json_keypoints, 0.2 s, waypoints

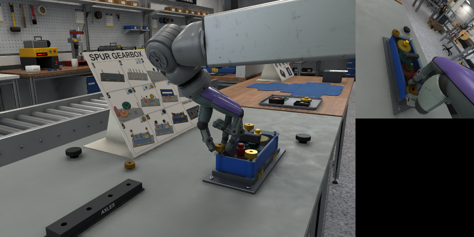R 715 54 925, 2 0 -100, -39 -92 -1, 16, tips 14 31 122, 24 61 123, 6 63 122, -8 29 64, -18 31 56. Base. Camera 304 483 1137, 77 -59 -25, -62 -79 -2
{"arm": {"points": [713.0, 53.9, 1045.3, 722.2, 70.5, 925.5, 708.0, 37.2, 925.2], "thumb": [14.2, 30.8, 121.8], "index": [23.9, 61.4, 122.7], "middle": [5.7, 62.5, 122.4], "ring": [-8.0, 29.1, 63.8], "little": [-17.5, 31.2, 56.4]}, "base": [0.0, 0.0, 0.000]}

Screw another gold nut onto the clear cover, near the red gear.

{"arm": {"points": [716.1, 53.4, 1046.1, 722.8, 62.1, 926.1, 709.1, 45.6, 926.1], "thumb": [16.2, 36.8, 119.8], "index": [22.9, 58.4, 121.7], "middle": [5.7, 60.5, 121.4], "ring": [-8.2, 29.3, 62.3], "little": [-17.0, 31.4, 57.2]}}
